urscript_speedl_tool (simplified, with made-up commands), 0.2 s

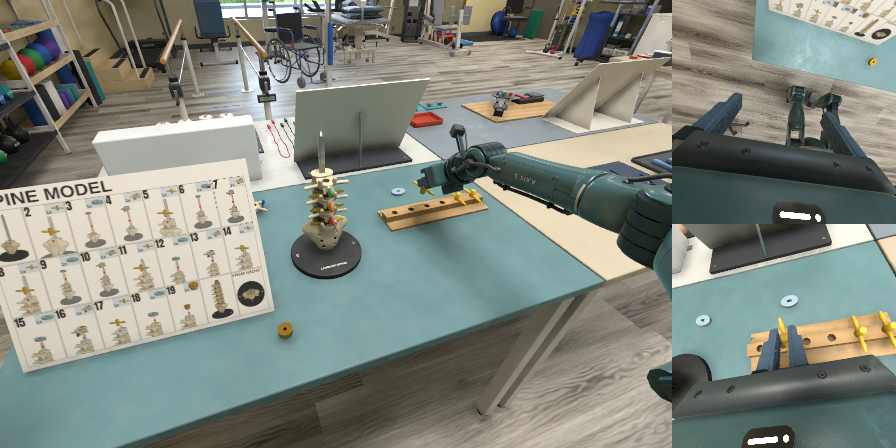R 227 407 697, -28 64 71, 93 -1 36, 12. L -387 146 136, 0 100 0, 95 0 31, 110. Base. Head -18 38. Camera 526, 0 62 79, 100 0 0

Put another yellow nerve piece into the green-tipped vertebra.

right: speedl(in_tool([0.039, -0.132, -0.090, 0.53, 0.01, -0.46]), a=5)
right: rq_move(255)
left: speedl(in_tool([0.000, 0.000, 0.000, 0.00, 0.00, 0.00]), a=5)
left: rq_move(0)
set_base([0.000, 0.000, 0.00])
set_head([0.00, 0.00])
